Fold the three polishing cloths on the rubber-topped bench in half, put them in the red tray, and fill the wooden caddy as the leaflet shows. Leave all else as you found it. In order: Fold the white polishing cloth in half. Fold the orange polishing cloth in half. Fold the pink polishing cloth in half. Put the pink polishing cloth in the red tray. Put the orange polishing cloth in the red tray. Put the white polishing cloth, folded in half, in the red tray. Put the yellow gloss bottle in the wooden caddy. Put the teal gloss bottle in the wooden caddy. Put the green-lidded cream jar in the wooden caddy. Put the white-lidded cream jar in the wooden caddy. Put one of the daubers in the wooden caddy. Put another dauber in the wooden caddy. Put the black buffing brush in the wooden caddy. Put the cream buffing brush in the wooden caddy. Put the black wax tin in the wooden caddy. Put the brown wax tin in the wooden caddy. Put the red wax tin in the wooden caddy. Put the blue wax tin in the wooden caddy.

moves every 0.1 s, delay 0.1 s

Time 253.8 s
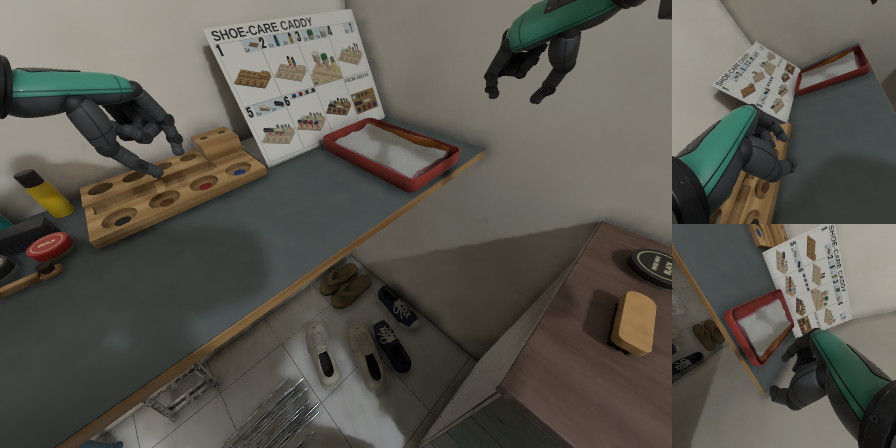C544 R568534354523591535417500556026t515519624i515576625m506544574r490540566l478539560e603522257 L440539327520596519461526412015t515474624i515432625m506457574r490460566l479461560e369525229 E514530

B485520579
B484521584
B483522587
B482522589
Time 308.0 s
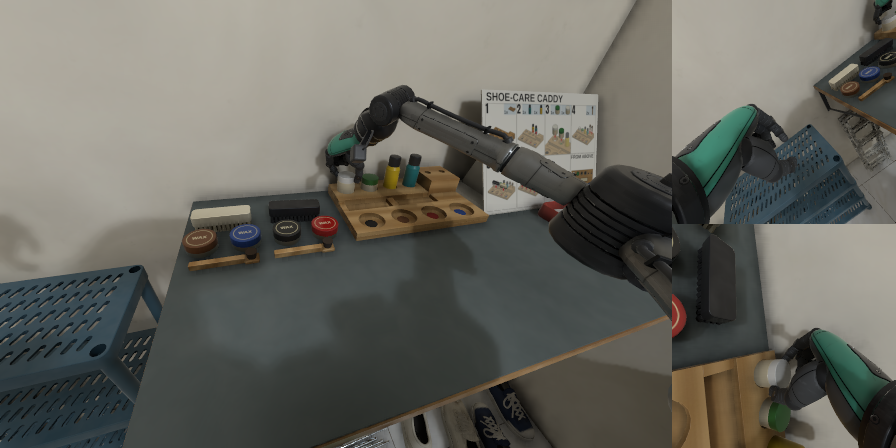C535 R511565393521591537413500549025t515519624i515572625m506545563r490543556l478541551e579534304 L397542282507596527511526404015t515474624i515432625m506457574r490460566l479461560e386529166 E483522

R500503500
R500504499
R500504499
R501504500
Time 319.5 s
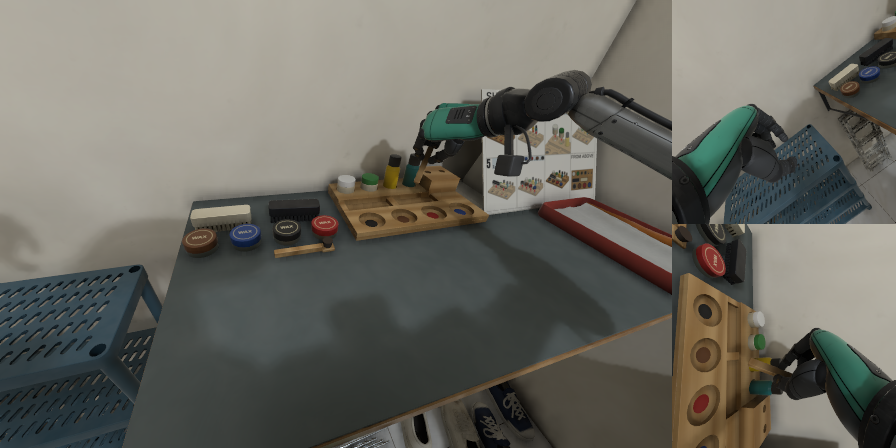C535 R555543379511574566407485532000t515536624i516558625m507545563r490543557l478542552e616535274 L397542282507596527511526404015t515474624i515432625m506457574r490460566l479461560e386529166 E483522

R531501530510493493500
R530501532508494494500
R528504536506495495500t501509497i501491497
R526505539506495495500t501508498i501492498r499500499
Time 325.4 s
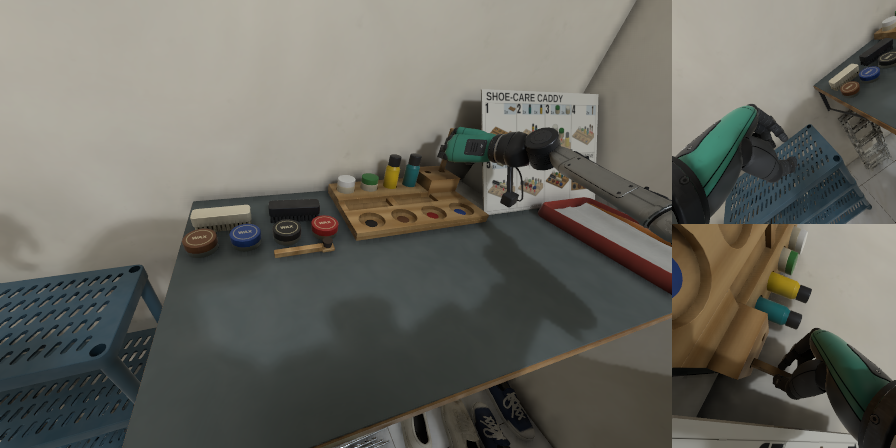C535 R579554412509536593401497511001t516536625i516558625m507545563r490543556l478542551e609542284 L397542282507596527511526404015t515474624i515432625m506457574r490460566l479461560e386529166 E483522

hold
hold
hold
R500499501499501500500t500507498m500500501r500499501
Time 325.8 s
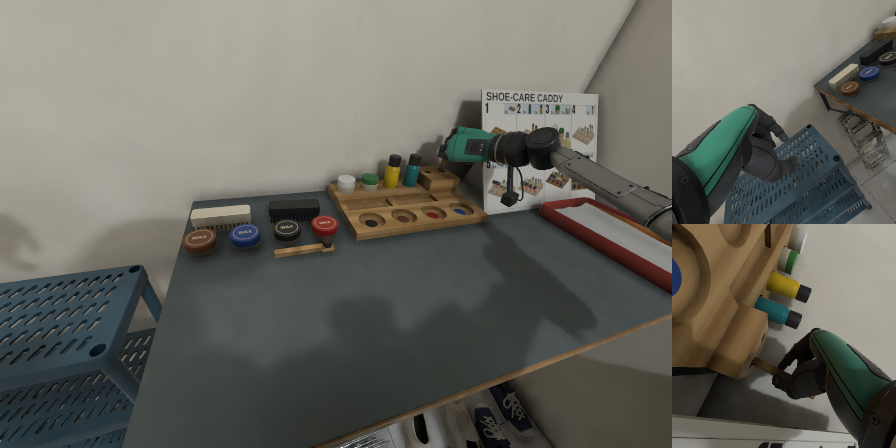C535 R579553412509536593401497511001t516535625i516558625m507544564r490543557l479541552e609542284 L397542282507596527511526404015t515474624i515432625m506457574r490460566l479461560e386529166 E483522

R500498501497501499500
R499497502495501498500
R499497503494502498500
R499498503493502498500
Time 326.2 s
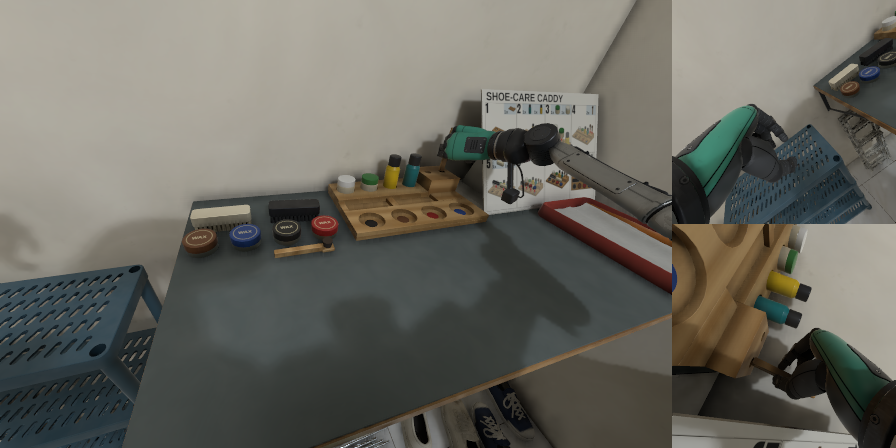C535 R579553413511540591401500512001t516535625i516558625m507544565r490542558l479541552e607540286 L397542282507596527511526404015t515474624i515432625m506457574r490460566l479461560e386529166 E483522

R500498503493502498500
R500498503493503498500
R499499503492503498500
R499499502492503498500
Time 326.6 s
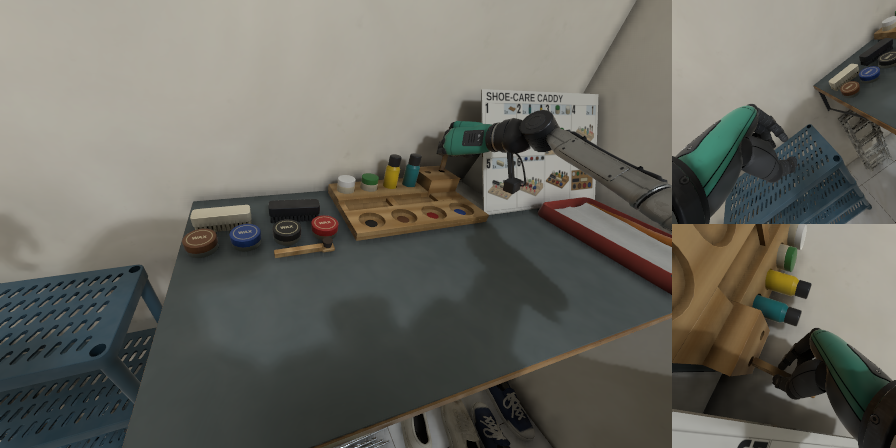C535 R579553414515549586401503516001t516535625i516558625m507544565r490542558l479541552e604538289 L397542282507596527511526404015t515474624i515432625m506457574r490460566l479461560e386529166 E483522

R499498502493502498500
R500498502494502498500
R500499501496501498500
R500499500498501499500
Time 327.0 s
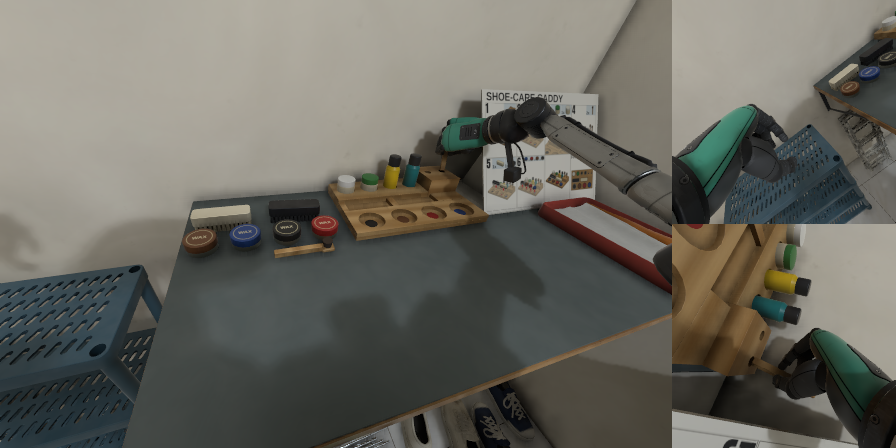C535 R579553415519557580402508518001t516535625i516558625m507544565r490542558l479541552e600535292 L397542282507596527511526404015t515474624i515432625m506457574r490460566l479461560e386529166 E483522

hold
R500500500
hold
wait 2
Rt499506498
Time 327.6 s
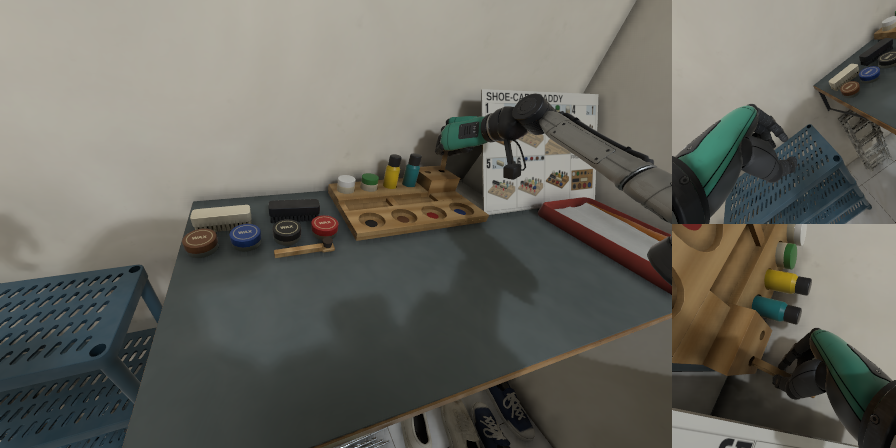C535 R578553415520557580402508518001t516535625i516558625m507544565r490542558l479541552e600535292 L397542282507596527511526404015t515474624i515432625m506457574r490460566l479461560e386529166 E483522

R500501499
hold
R500502500
R500502500
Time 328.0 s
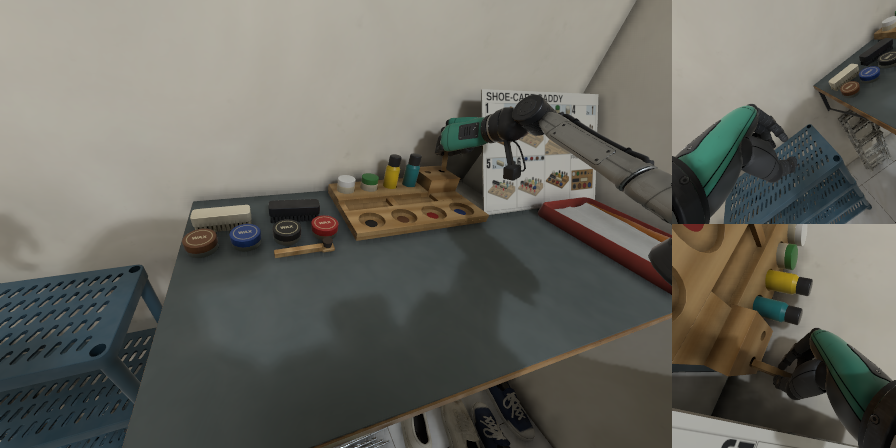C535 R579553415520557580402508518001t515535625i516558625m507544565r490542558l479541552e600536292 L397542282507596527511526404015t515474624i515432625m506457574r490460566l479461560e386529166 E483522

R500502500
R501501501
R501501502
Rt502506498
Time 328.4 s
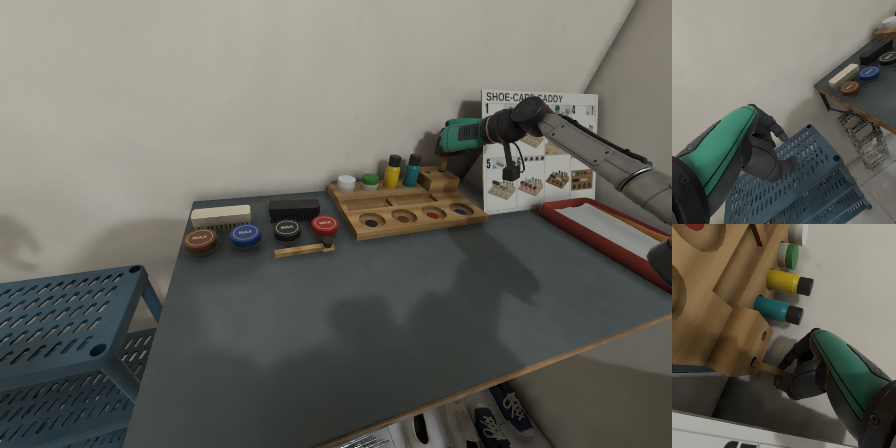C535 R578554415520557580402508518001t514536624i516558625m507544565r490542558l479541552e600536293 L397542282507596527511526404015t515474624i515432625m506457574r490460566l479461560e386529166 E483522

R501501502
R501501502t502508498i501492498
R501501502t503509498i502491497m500500499r500501499
R500501502t503510497i502489496m500501498r500501498l500501499
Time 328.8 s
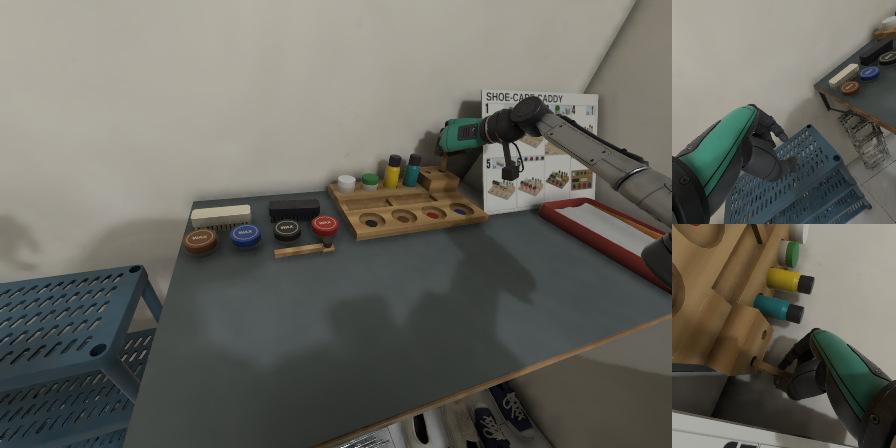C535 R579554416520557580402508518000t514536624i516559625m507544565r490542558l479541552e599536293 L397542282507596527511526404015t515474624i515432625m506457574r490460566l479461560e386529166 E483522

Rt503511496i502488495
R500502501t503513496i502487495
R501501501t503514495i502487495
R501501501
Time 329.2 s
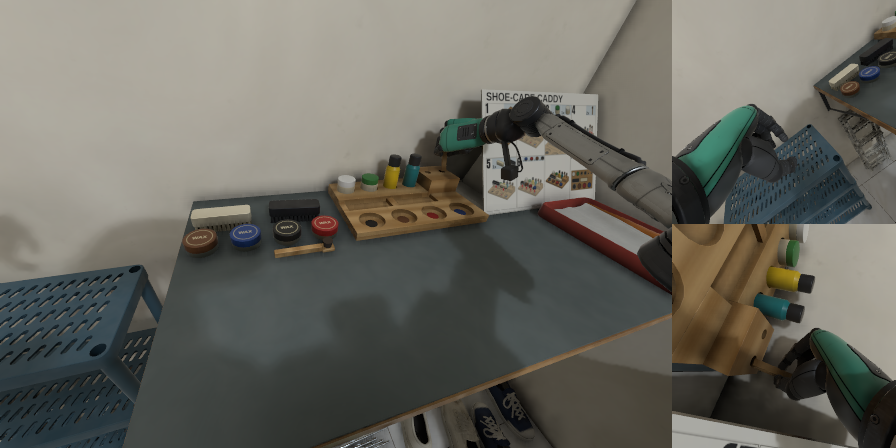C535 R579554416520557580402508518000t514536624i516558625m507545563r490543556l478542551e599536294 L397542282507596527511526404015t515474624i515432625m506457574r490460566l479461560e386529166 E483522

Rm500500499
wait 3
R500500500
hold
hold
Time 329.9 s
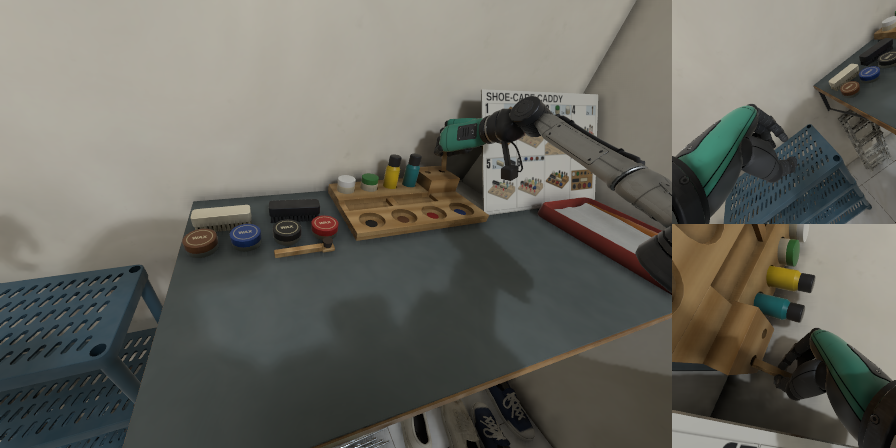C535 R579554416520557580402508518000t514536624i516558625m507545562r490543556l478542551e598536294 L397542282507596527511526404015t515474624i515432625m506457574r490460566l479461560e386529166 E483522

R499499500
hold
Rt504511497i502489496
Rt503507498i501493498
Rt503505499i501494499m500500501
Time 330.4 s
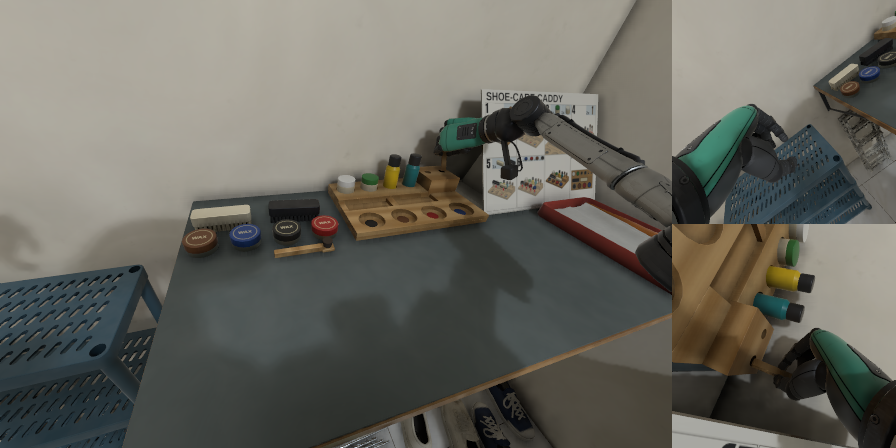C535 R578554416520557580402508518001t515536624i516558625m507545562r490543556l478542551e598536294 L397542282507596527511526404015t515474624i515432625m506457574r490460566l479461560e386529166 E483522

Rm500499502r500500501l500500501
Ri501494498
Rt501507498 E509495
E532483
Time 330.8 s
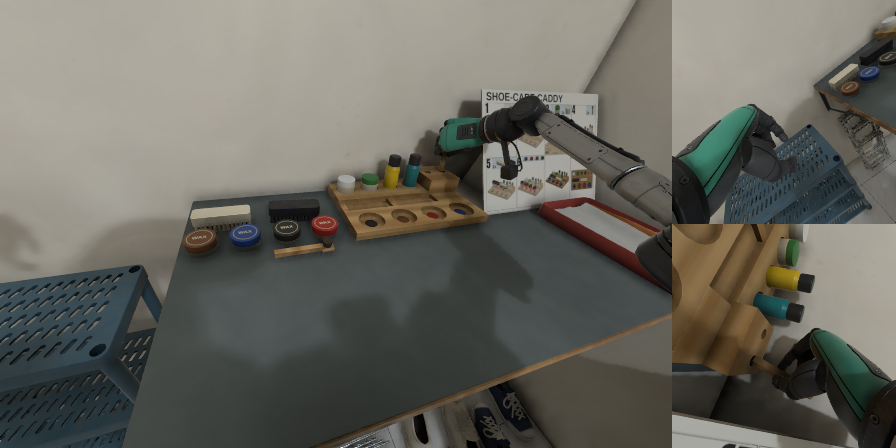C535 R579554416520557580402508519001t517535625i516558625m507544564r490543557l478542552e598536293 L397542282507596527510526404015t515474624i515432625m506457574r490460566l479461560e386529166 E483522

E562468
E583457
E585456
E563467
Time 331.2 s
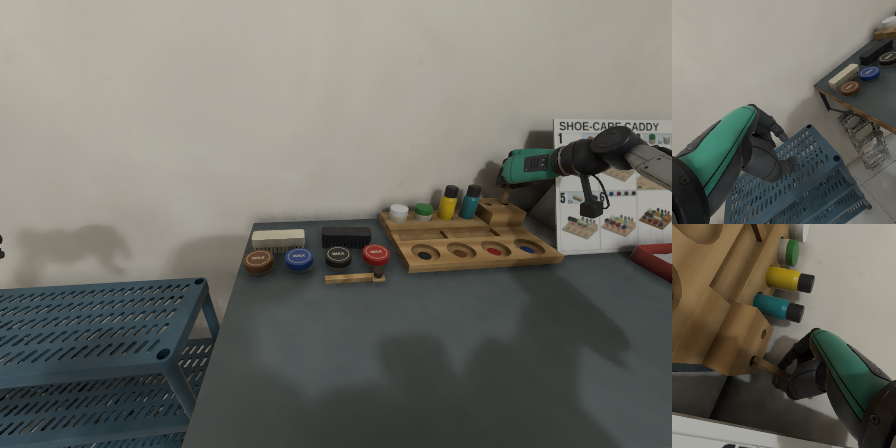C528 R626557388540557572410508544001t517535624i516558625m507544564r490543557l478542552e612539265 L416545306514596524485526405015t515474624i515432625m506457574r490460566l479461560e374532197 E499514

hold
Rt500506498m500500501l501499501
hold
hold
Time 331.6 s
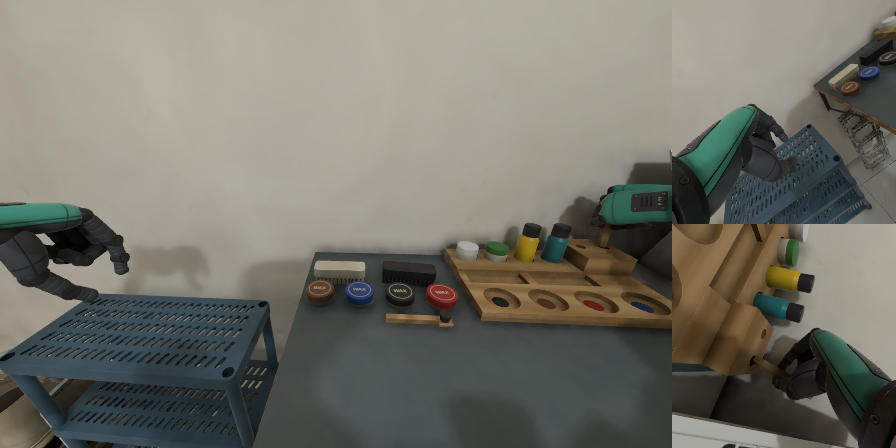C524 R644558371548557566416508554001t516535624i516558625m507544565r490543557l478541553e616540251 L426546315517596522474526407015t515474624i515432625m506457574r490460566l479461560e372533212 E506510

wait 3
R500500500
hold
R501501500
R501501500
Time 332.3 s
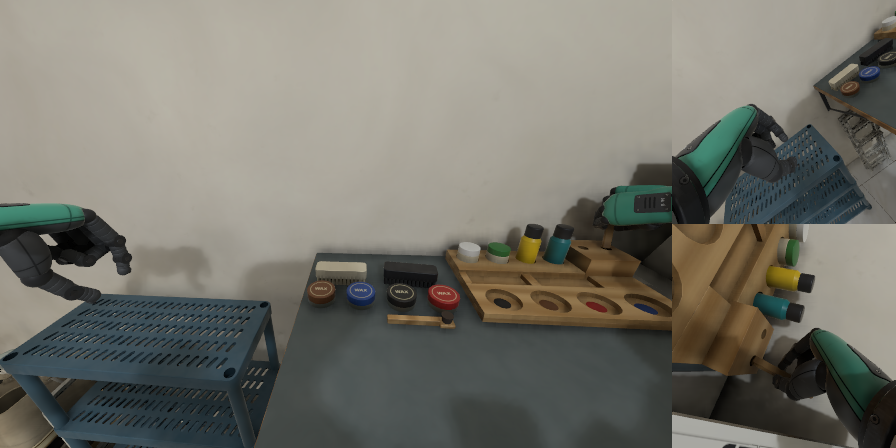C524 R644559371548557566416508554001t516535624i516558625m507544565r490543558l479541553e616540251 L426546316517596522474526407015t515474624i515432625m506457574r490460566l479461560e372533212 E506510

R501501500501499500500
R500500500503499500500
R501500499504499500500
R501501498504499499500
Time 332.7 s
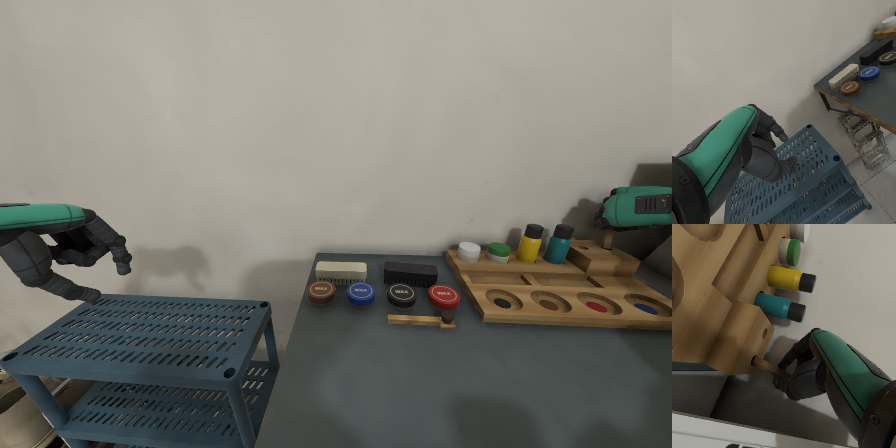C524 R645559371548556568416508553001t516535624i516558625m507544565r490543558l479541553e616541250 L426546316517596522474526407015t515474624i515432625m506457574r490460566l479461560e372533212 E506510

R501501498504499499500
R500501498505499499500
R500500498505498500500
R500500498505498500500
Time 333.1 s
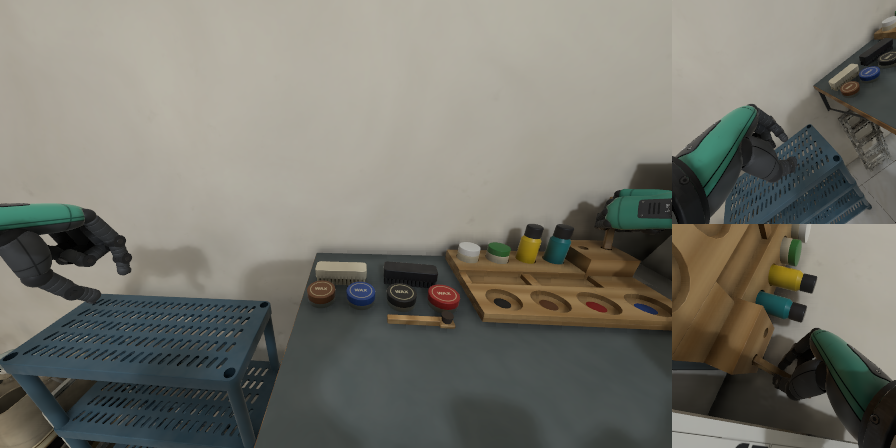C524 R645559371548551572415505553001t516535624i516558625m507544565r490543558l479541553e619543246 L426546316517596522474526407015t515474624i515432625m506457574r490460566l479461560e372533212 E506510

R500501498504498500500
R499501498504499499500
R499501497505499499500
R500501497505499499500
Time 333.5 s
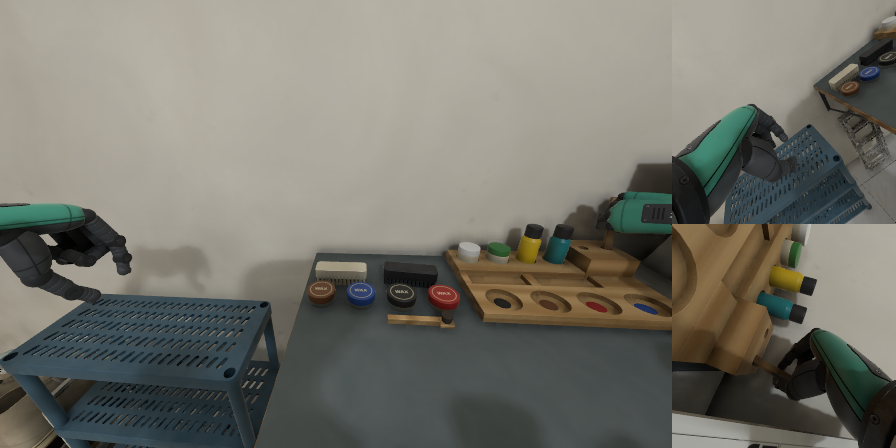C524 R645559370546546576414502551001t516535624i516558625m507544565r490543558l479541553e620545243 L426546316517596522474526407015t515474624i515432625m506457574r490460566l479461560e372533212 E506510

R500500497504498500500
R500500498504498500500
hold
R500501499
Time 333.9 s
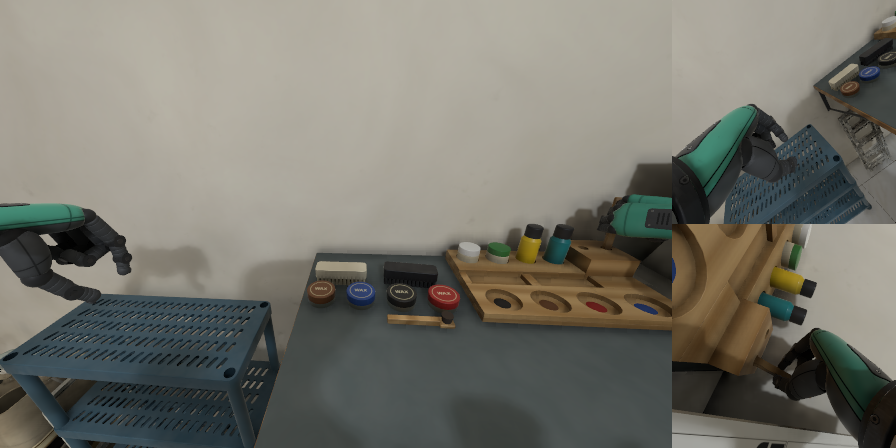C524 R645559369545541579413500549001t516535624i516558625m507544565r490543558l479541553e621547241 L426546316517596522474526407015t515474624i515432625m506457574r490460566l479461560e372533212 E506510

hold
Rt500506499
hold
hold
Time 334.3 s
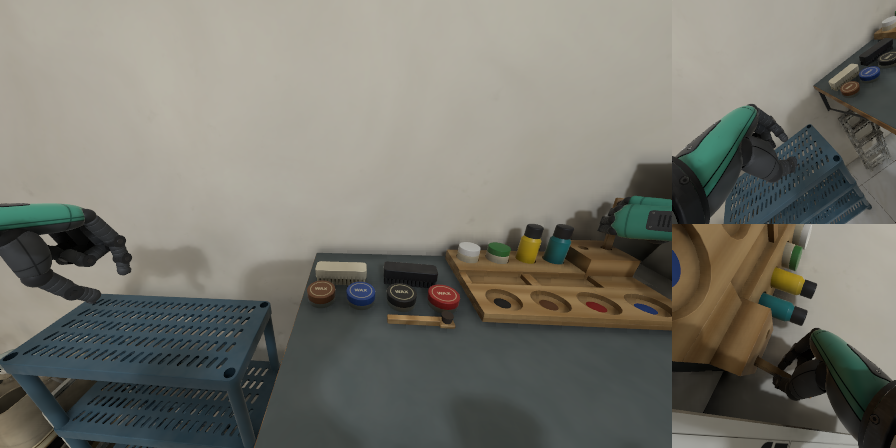C524 R645560369545541580413500549001t516535625i516558625m507544565r490543558l479541553e621547241 L426546316517596522474526407015t515474624i515432625m506457574r490460566l479461560e372533212 E506510

R499500500501500499500
R499500499502500498500
R499500498504500498500
R498500498505500497500
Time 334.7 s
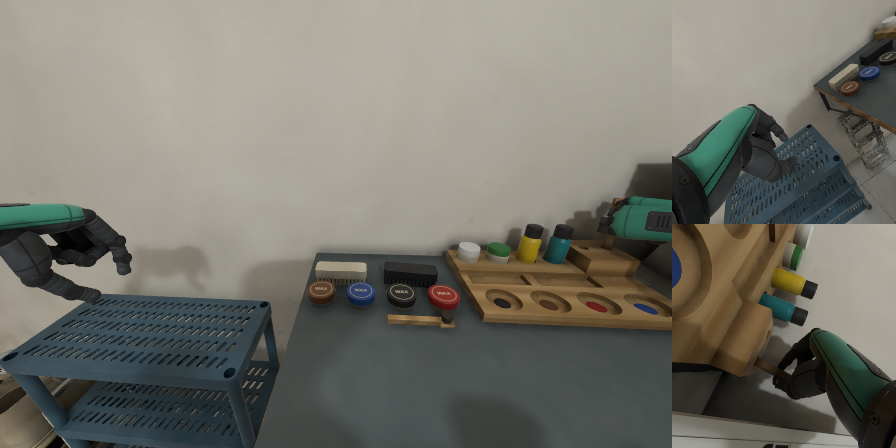C524 R644560369545539580413500549001t516535625i516558625m507544565r490543558l479541553e621547240 L426546316517596522474526407015t515474624i515432625m506457574r490460566l479461560e372533212 E506510

R498501498505501497500
R498501498505501497500
R499501498505500497500
R499502498505500497500
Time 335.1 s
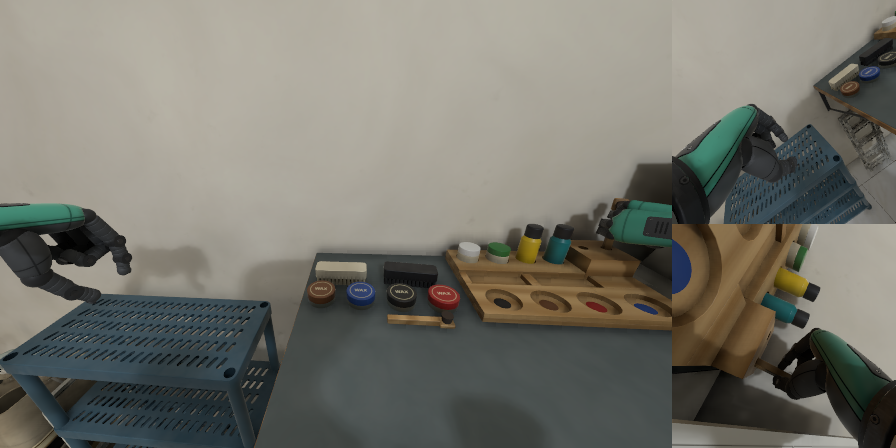C524 R644560368548531582413500550001t515535625i516558625m507544565r490543558l479541553e622549237 L426546316517596522474526407015t515474624i515432625m506457574r490460566l479461560e372533212 E506510

R498503498505500497500
R498503498505500497500
R499502498504500497500
R500501499503500498500
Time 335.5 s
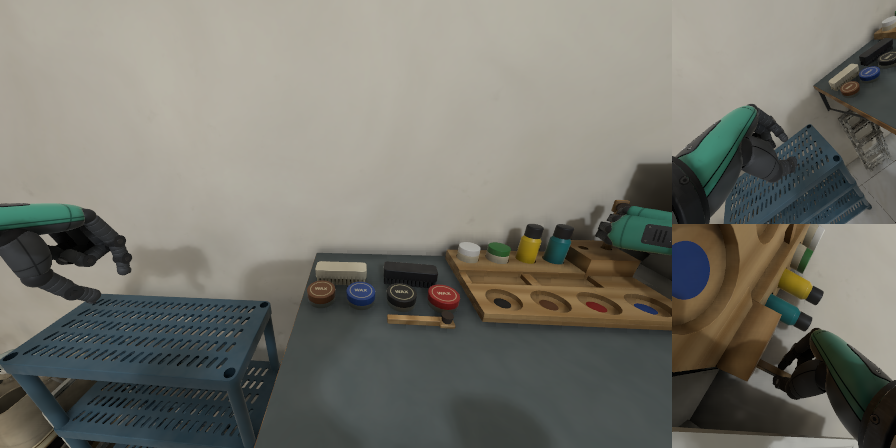C524 R643561368549523584413500550001t515535625i516558625m507544565r490543558l479541553e623550234 L426546316517596522474526407015t515474624i515432625m506457574r490460566l479461560e372533212 E506510

hold
hold
R500500500
hold
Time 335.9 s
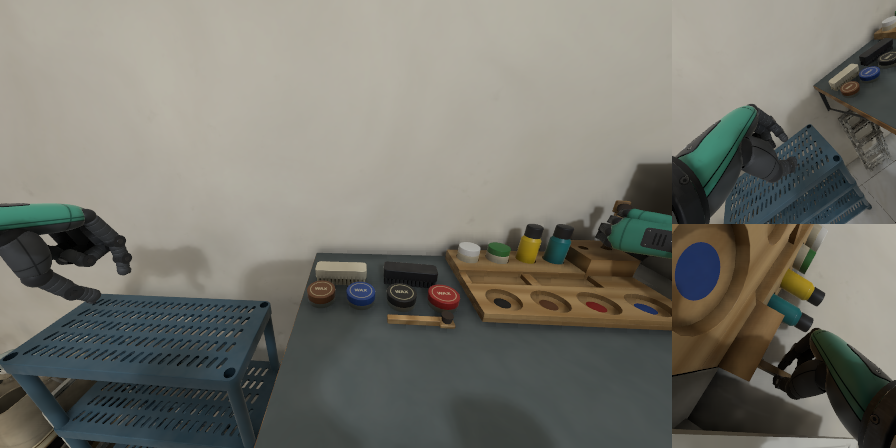C524 R643561368549521585413501550001t515535625i516558625m507544565r490543558l479541553e623551234 L426546316517596522474526407015t515474624i515432625m506457574r490460566l479461560e372533212 E506510

hold
R500501499
hold
R499502499
R499503499
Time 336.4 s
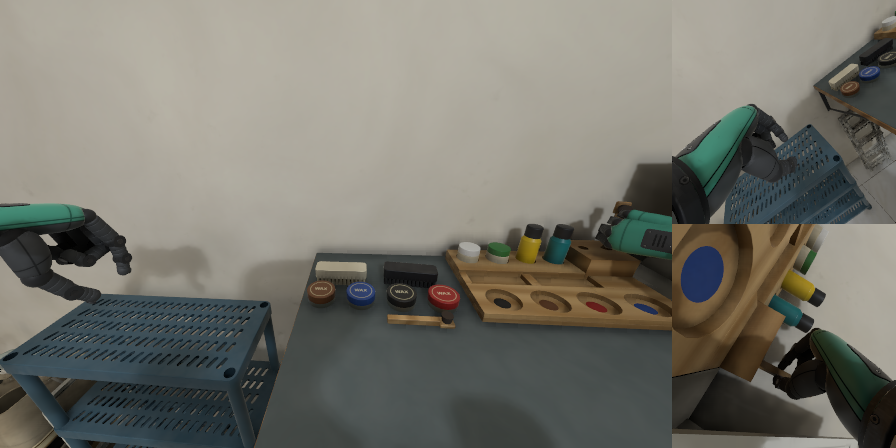C524 R643561368549521585413501550001t515535625i516558625m507544565r490543558l479541553e623551234 L426546316517596522474526407015t515474624i515432625m506457574r490460566l479461560e372533212 E506510

R499504499
R500503499499500501500
R500503500
R500503499499499501500e500497500
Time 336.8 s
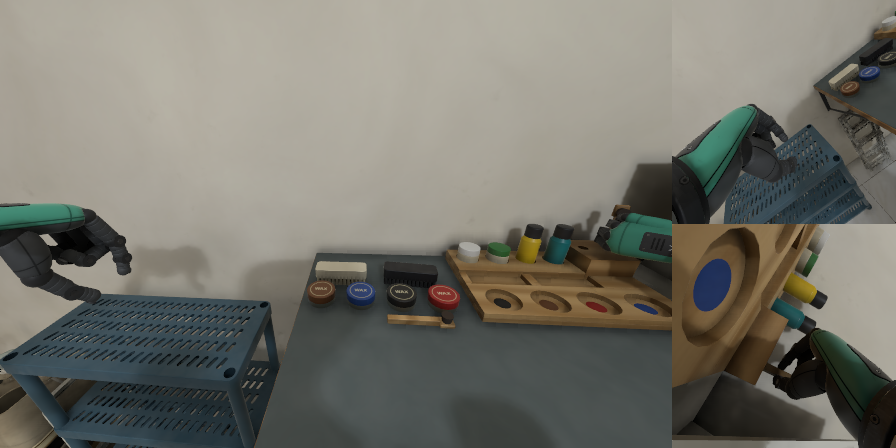C524 R643563367549522584413500550001t515535625i516558625m507544565r490543558l479541553e623551234 L426546316517596522474526407015t515474624i515432625m506457574r490460566l479461560e372533212 E506510

R500503499498498501500
R501502499497498501500
R500503500496498502500
R500503500497498502500
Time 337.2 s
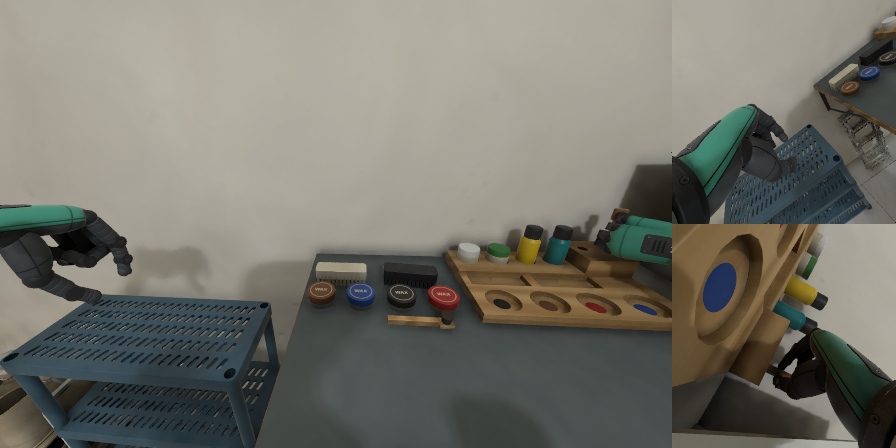C524 R643565367546526585412501548001t515535625i516558625m507544565r490543558l479541553e623551235 L426547316517596522474526407015t515474624i515432625m506457574r490460566l479461560e372533212 E506510

R500503500497498502500
R500503499497498502500
R501502500496498502500
R501502500496498501500
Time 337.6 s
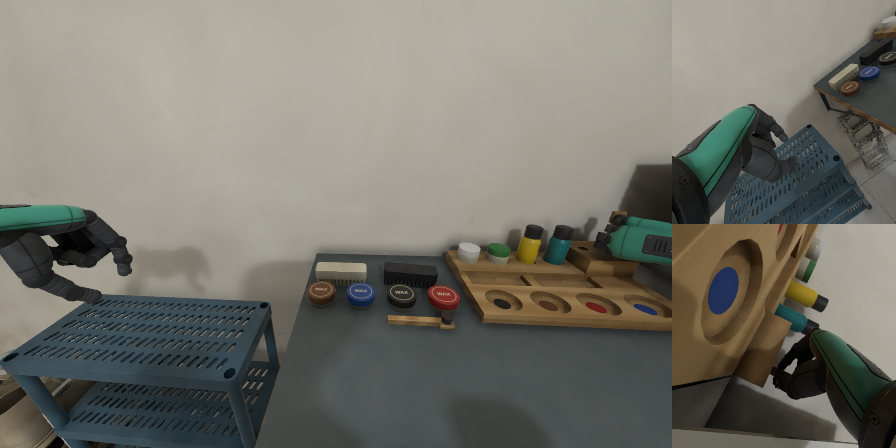C524 R643566367543531585411500545001t515535625i516558625m507544565r490543558l479541553e623551236 L426547316517596522474526407015t515474624i515432625m506457574r490460566l479461560e372533212 E506510

R500502500497498501500
R500502500498499501500
R500501500
hold
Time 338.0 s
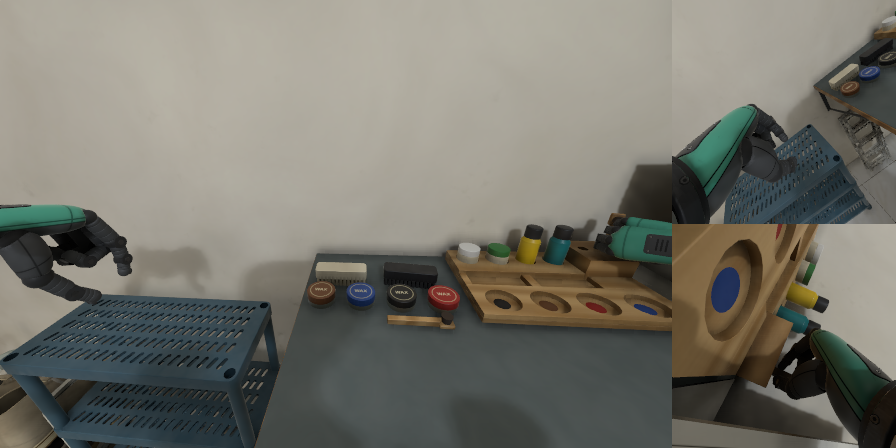C524 R643567367541534585410501543001t515535625i516558625m507544565r490543558l479541553e622550237 L426547316517596522474526407015t515474624i515432625m506457574r490460566l479461560e372533212 E506510

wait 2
Rt500504499i500497499
Rt499500500i500499500
Rt500499500i500501500
Rt500498500i500502500
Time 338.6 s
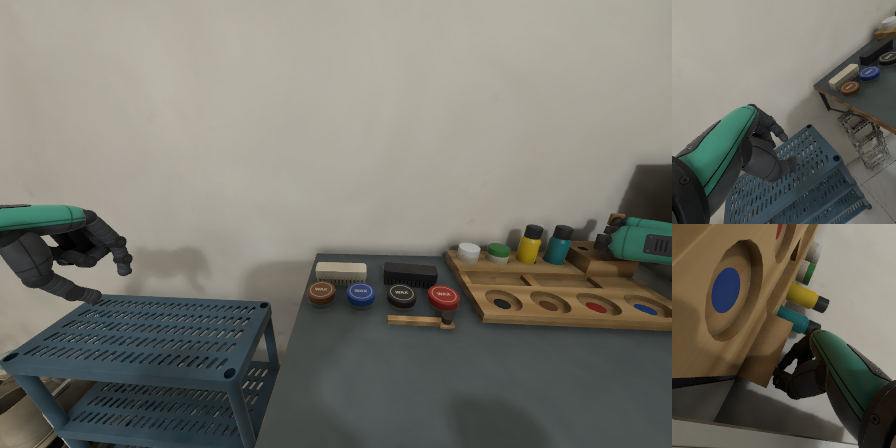C524 R643567367541534584410501544002t515535625i516559625m507544565r490543558l479541553e622550237 L426547316517596522474526407015t515474624i515432625m506457574r490460566l479461560e372533212 E506510

Rt501498500i500502500
Rt501497500i500503500
Rt500495500i499503500m500500502r500500502l500500502
Rm500499505r500500503l500498503
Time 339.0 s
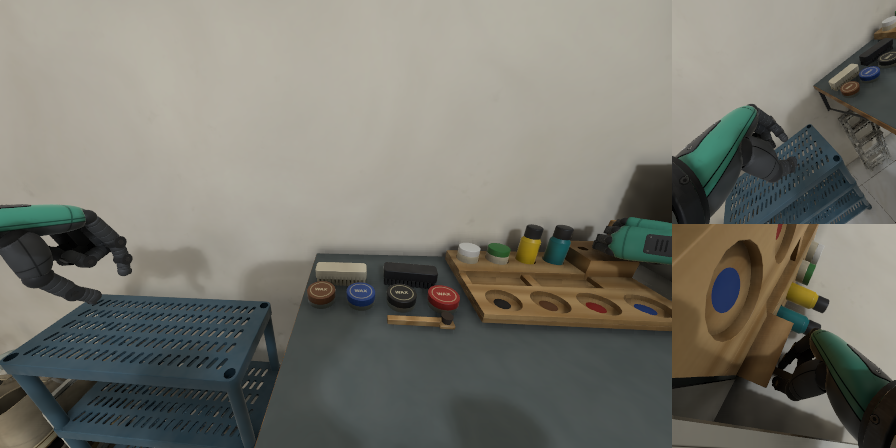C524 R643567367541534584410501544006t516532625i516561625m507544565r490543558l479541553e622550237 L426547316517596522474526407015t515474624i515432625m506457574r490460566l479461560e372533212 E506510

Rt499498499i499502500r500498506l501498503
Rm499500505l501498503
Rm499500504r500500502
Rm500500502r500500502l500500502
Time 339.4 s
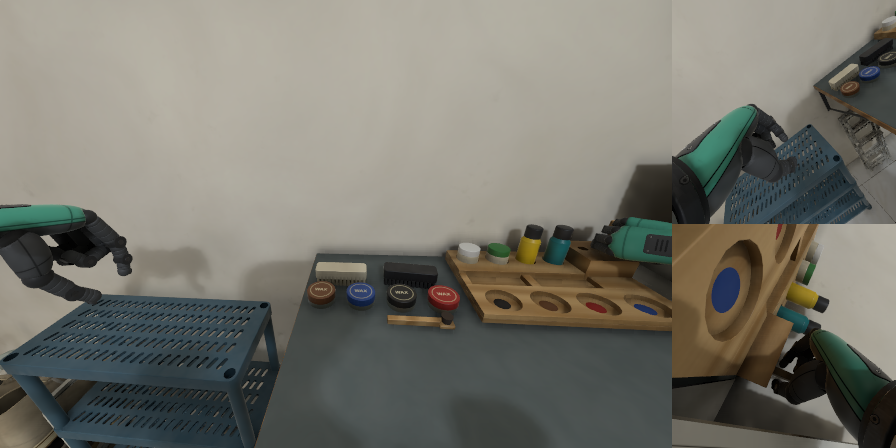C524 R643567367541534584410501544010t515529624i515564625m506543571r490541563l479538557e622550237 L426547316517596522474526407015t515474624i515432625m506457574r490460566l479461560e372533212 E506510

Rm500500502
Rr500499503
Rr500499501l500500501
Rm500500501r500499501
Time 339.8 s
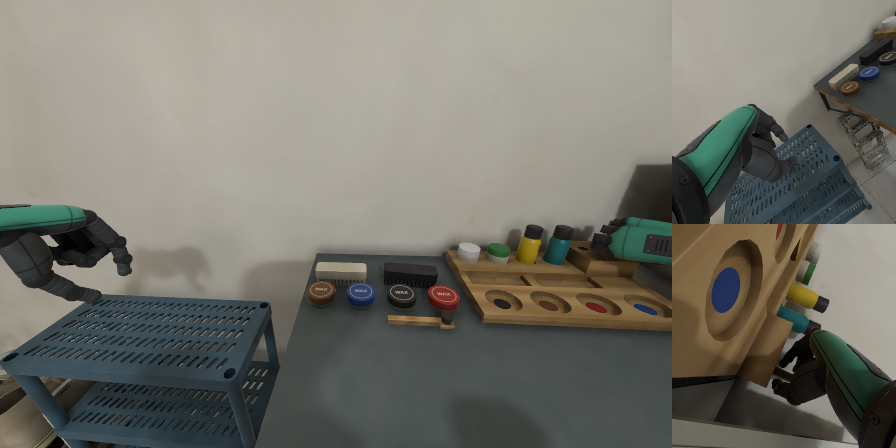C524 R643567367541534584410501544010t515529624i515564625m506543573r490541565l479539558e622550237 L426547316517596522474526407015t515474624i515432625m506457574r490460566l479461560e372533212 E506510

Rl500501501
hold
hold
hold
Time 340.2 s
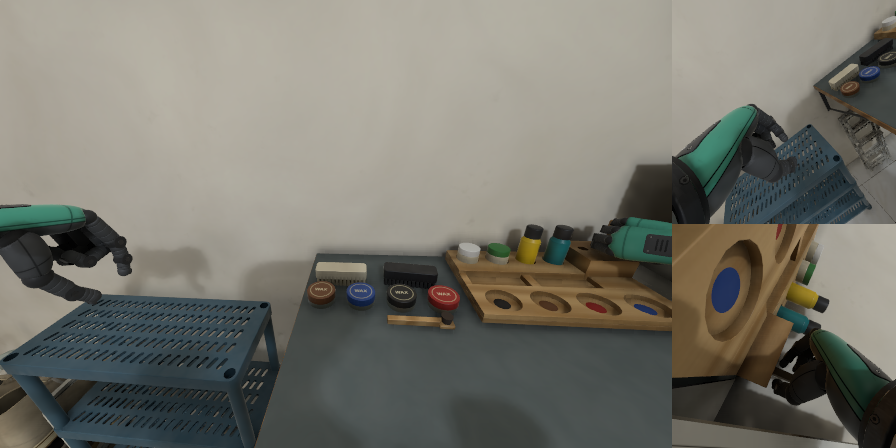C524 R643567367541534584410501544010t515529624i515564625m506543574r490540566l479539559e622550237 L426547316517596522474526407015t515474624i515432625m506457574r490460566l479461560e372533212 E506510

R499497497
R497495493
R495492489
R493490487
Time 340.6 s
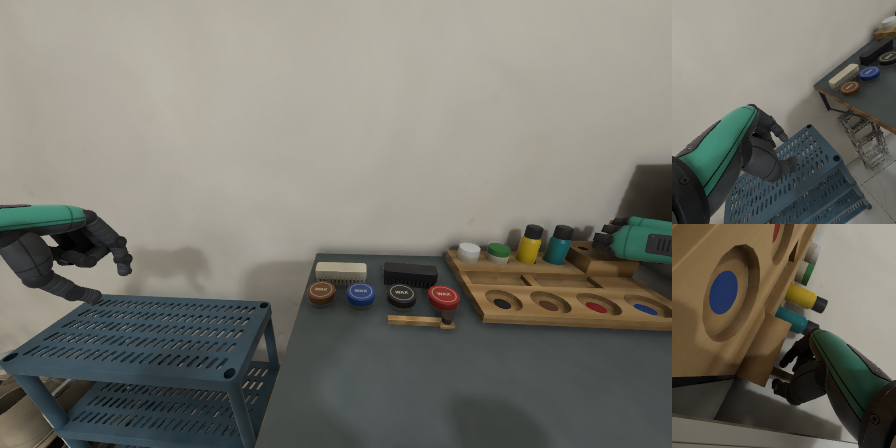C524 R643566366541534584410500544010t515529624i515564625m506543574r490540566l479539559e623550236 L426547316517596522474526407015t515474624i515432625m506457574r490460566l479461560e372533212 E506510

R493488486
R493489486
R494491488
R495493491
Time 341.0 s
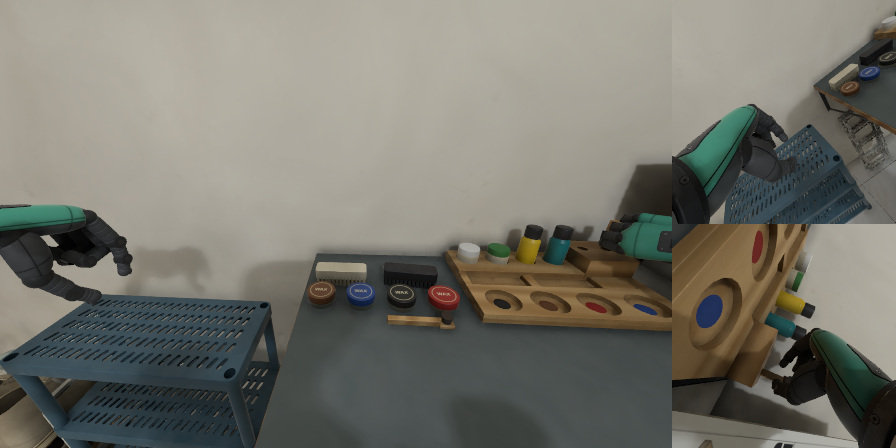C524 R639562360541534584410501544010t515529624i515564625m506543574r490540566l479539559e625547228 L426547316517596522474526407015t515474624i515432625m506457574r490460566l479461560e372533212 E506510

hold
hold
hold
R494495495499501503500
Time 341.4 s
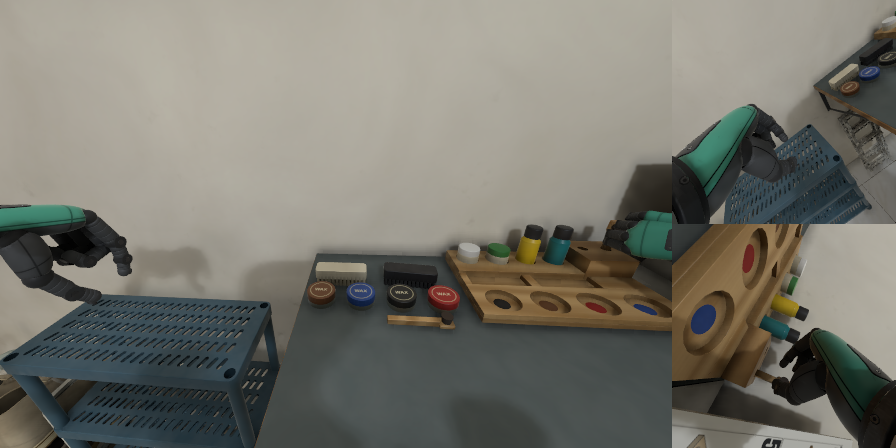C524 R639561358541534584410501544010t515529624i515564625m506543574r490540566l479539559e625547227 L426547316517596522474526407015t515474624i515432625m506457574r490460566l479461560e372533212 E506510

R486489490497503505500
R476482483495505508500
R469479480494507511500
R467480480494507512500
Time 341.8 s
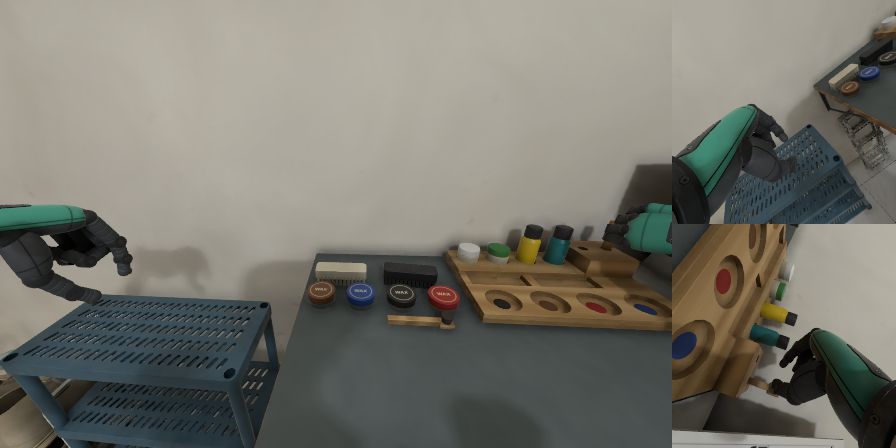C524 R631555353543543579413495549010t515529624i515564625m506543574r490540566l479539559e626544221 L426546316517596522474526407015t515474624i515432625m506457574r490460566l479461560e372533212 E506510

R467485483493507513500
R469491486493508513500
R470496488493508513500
R470498490493508513500
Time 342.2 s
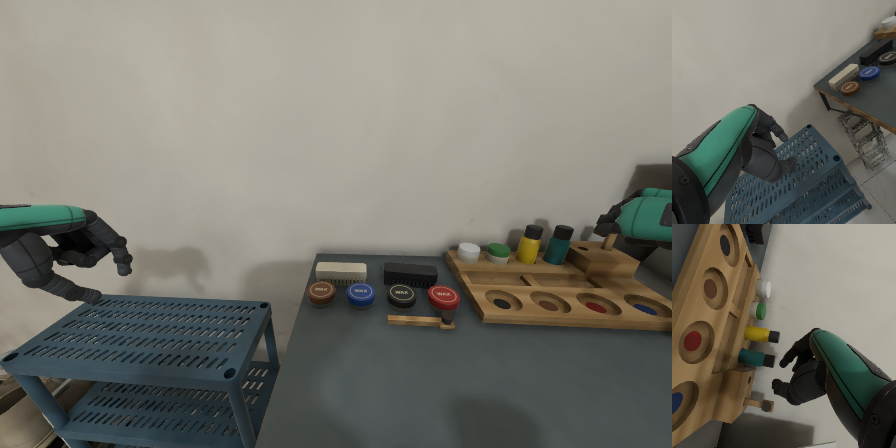C524 R618552346542557570421485559010t515529624i515564625m506543574r490540566l479539559e627542218 L426547316517596522474526407015t515474624i515432625m506457574r490460566l479461560e372533212 E506510

R470499490492508514500
R471499491492508514500
R473499491492508513500
R474499492493508513500
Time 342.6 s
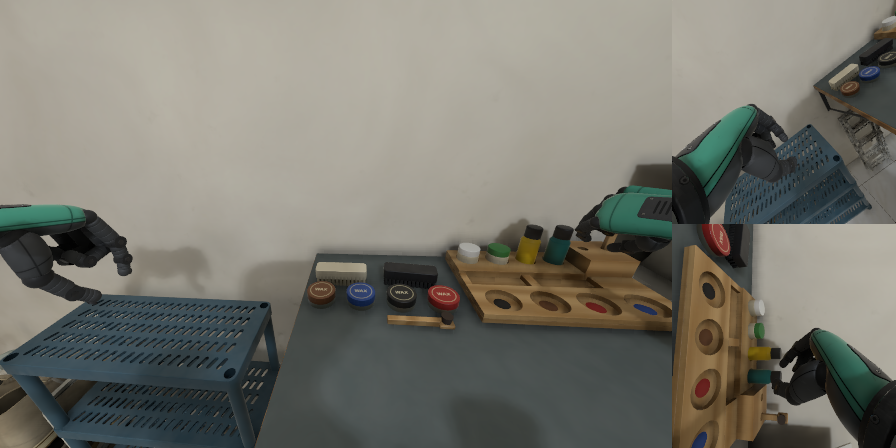C524 R607552342538572559432479570010t515529624i515564625m506543574r490540566l479539559e626542219 L426547316517596522474526407015t515474624i515432625m506457574r490460566l479461560e372533212 E506510

R473500492493509513500
R473501492493509513500
R474501492492508513500
R475501493492508513500
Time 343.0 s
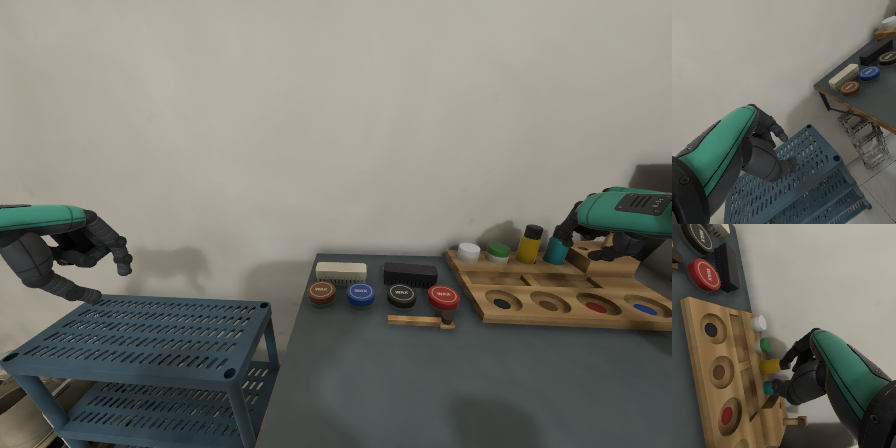C524 R596553338530583547445475579010t515529624i515564625m506543574r490540566l479539559e626542222 L426547316517596522474526407015t515474624i515432625m506457574r490460566l479461560e372533212 E506510

R475501494492508513500e499495511
R474502495493508513500e498496511
R474502495493508513500
R475504495492508513500
